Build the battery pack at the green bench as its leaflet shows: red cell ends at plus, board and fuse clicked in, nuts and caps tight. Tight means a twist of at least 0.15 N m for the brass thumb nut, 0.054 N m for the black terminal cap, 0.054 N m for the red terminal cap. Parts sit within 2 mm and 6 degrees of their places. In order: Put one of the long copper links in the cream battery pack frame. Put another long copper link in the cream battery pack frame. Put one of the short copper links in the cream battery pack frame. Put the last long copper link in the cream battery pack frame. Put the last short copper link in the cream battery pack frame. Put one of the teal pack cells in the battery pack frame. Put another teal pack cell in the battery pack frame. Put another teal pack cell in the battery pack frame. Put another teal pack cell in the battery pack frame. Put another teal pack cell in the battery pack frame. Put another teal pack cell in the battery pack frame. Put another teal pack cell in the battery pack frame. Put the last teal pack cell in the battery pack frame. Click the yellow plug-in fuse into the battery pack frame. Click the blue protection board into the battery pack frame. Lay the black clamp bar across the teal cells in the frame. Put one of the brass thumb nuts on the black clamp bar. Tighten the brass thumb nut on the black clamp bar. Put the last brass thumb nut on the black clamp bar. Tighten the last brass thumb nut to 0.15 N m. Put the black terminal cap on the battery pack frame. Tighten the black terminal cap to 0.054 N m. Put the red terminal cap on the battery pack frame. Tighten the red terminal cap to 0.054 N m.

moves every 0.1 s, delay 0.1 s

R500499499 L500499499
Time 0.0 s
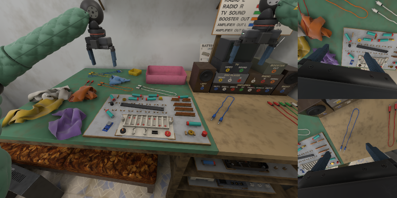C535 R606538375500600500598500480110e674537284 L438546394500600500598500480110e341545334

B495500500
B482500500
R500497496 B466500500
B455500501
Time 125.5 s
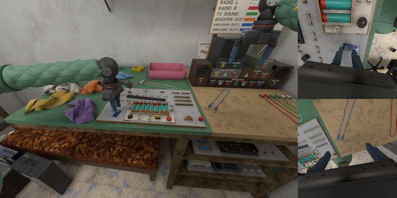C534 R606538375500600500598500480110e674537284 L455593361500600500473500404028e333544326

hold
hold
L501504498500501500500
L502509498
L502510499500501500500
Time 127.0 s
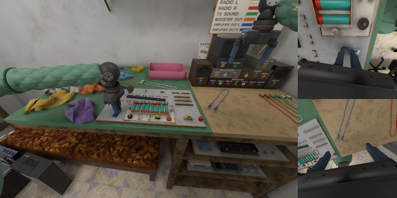C535 R606538375500600500598500480110e674537284 L455597361500600501471501404019e334545327

L501478499500499500500
L505464498500493500500e508485507
L510458495500485500500e512478510
L519468492500471500500
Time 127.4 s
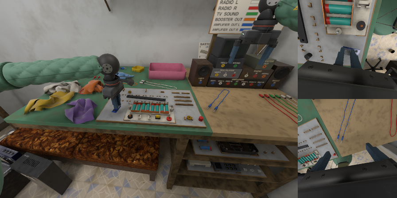C535 R606538375500600500598500480110e674537284 L457587360500600501478501402019e335542327

L528486490499459500500
L531497489499453500500
L532499489500451500500e527486525
L531498488500451500500e527484523
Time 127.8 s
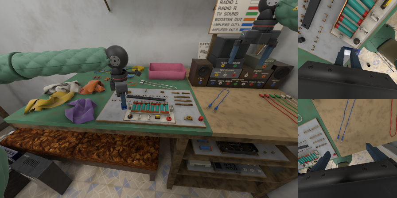C535 R606538375500600500598500480110e674537284 L469582356500600500545500411019e345533337

L531498488500452499500e528486522
L531499488500451499500e530488522
L530499488500451500500e531488522
L527508490500458500500e527493520
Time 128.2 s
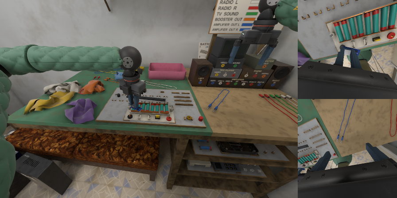C535 R606538375500600500598500480110e674537284 L483582352499600500593501462019e357526346

L520521493500469499500e521503516
L511527495500481499500e513511512
L503523498e506511507
L499514499
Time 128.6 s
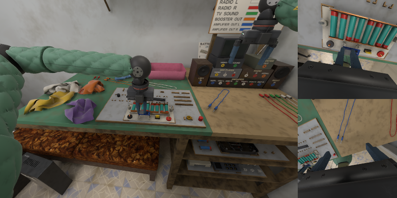C535 R606538375500600500598500480110e674537284 L488590350500600500600500492019e362527350

L499505499
hold
L500499499
hold
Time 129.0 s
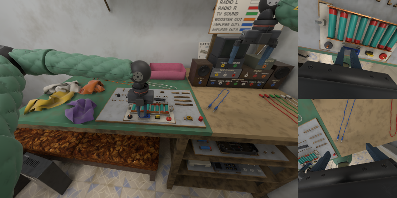C535 R606538375500600500598500480110e674537284 L488593350500600500600500492019e363529351

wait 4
L498499500
hold
L498499499500499500500
hold
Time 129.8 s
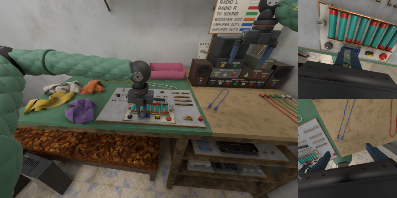C535 R606538375500600500598500480110e674537284 L488593350500600500600500492019e363529351

hold
hold
L499500500
L499501500
L499502500
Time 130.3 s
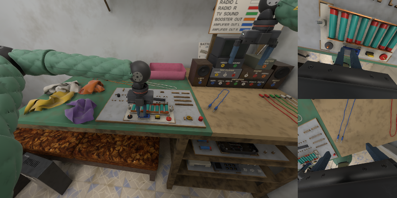C535 R606538375500600500598500480110e674537284 L488594350500600500600500493019e362529351

L499503499
L499504499
L499504499
hold
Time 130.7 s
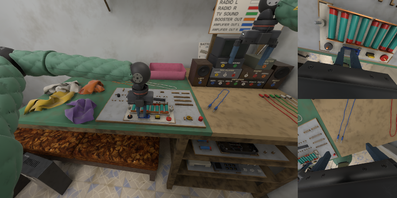C535 R606538375500600500598500480110e674537284 L488595350500600500600500493019e362530351

hold
hold
L499499499
L499498499
L499497499
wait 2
L499498499
L499499499500500500514
